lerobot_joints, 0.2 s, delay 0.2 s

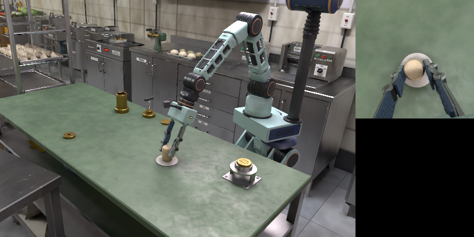R joints -21 27 -6 104 5 23 -3, 608 162 54, 41 11 -90, 26 -97 1, 42. Torso joints 295. Base. Camera 1075 1136 644, -42 -82 -39, -90 44 4
{"j1.pos": -20.9, "j2.pos": 27.5, "j3.pos": -6.0, "j4.pos": 104.1, "j5.pos": 5.0, "j6.pos": 23.3, "j7.pos": -3.3, "grip.pos": 30, "t1.pos": 294.5, "forward.pos": 0.0, "left.pos": 0.0, "turn_left.pos": 0.0}

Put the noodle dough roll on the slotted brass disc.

{"j1.pos": -21.5, "j2.pos": 26.0, "j3.pos": -6.5, "j4.pos": 103.7, "j5.pos": 4.6, "j6.pos": 25.2, "j7.pos": -2.7, "grip.pos": 27, "t1.pos": 294.6, "forward.pos": 0.1, "left.pos": -0.1, "turn_left.pos": 0.0}
